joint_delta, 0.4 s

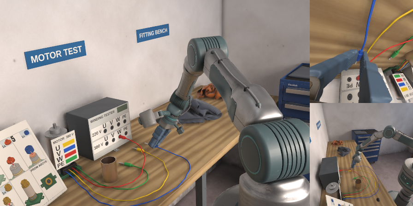R joints 39 63 72 47 45 -72, 665 -356 857, 45 30 -84, -5 95 31, 10. Torso joints 235. Camera -140 625 1498, 59 -74 -33, -80 -60 -6

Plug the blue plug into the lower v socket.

R437437542440422583490
